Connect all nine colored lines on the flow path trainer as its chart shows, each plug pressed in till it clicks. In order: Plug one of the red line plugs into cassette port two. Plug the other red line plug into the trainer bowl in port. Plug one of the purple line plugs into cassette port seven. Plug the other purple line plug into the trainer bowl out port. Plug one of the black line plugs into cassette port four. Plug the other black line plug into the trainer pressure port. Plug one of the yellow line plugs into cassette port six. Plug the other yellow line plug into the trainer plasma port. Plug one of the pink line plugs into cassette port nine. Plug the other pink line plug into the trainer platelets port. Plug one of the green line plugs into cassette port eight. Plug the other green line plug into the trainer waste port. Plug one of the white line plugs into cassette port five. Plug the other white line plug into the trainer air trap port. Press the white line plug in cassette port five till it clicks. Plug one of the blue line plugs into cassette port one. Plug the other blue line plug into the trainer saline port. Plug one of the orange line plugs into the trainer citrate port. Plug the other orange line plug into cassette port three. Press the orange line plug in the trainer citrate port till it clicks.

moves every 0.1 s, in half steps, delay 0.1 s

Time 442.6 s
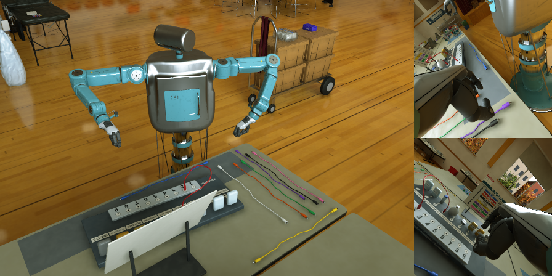C532 R396740607521593469553463424009t517530606i518564608m507544574e332692697 L551780701493598516581496559015t517474606i517432607m506457574e596692759

L500590500500498500500
L500570500
L500548502
L500528500
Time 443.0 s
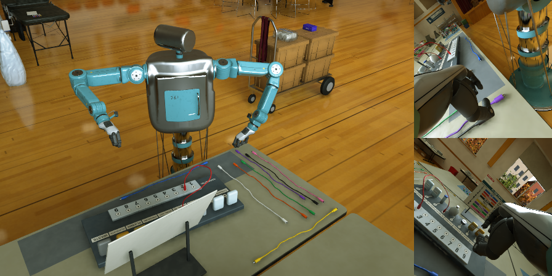C532 R396740607521593470553463424009t517530606i518564608m507544574e332692697 L551800701492598516580496560015t517474606i517432607m506457574e598697746

L500514500
hold
L500500500
hold
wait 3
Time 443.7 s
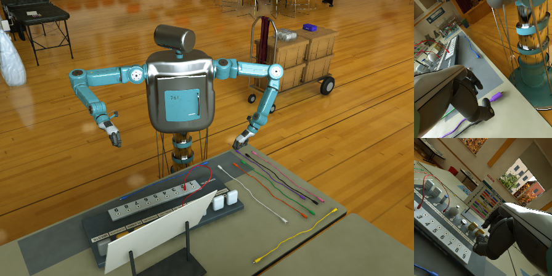C532 R396740607521593469553463424009t517530606i518564608m507544574e332692697 L551803701493598516580496560015t517474606i517432607m506457574e598699742

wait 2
L496510504
L493522509
L491536511
L493542511500502500500
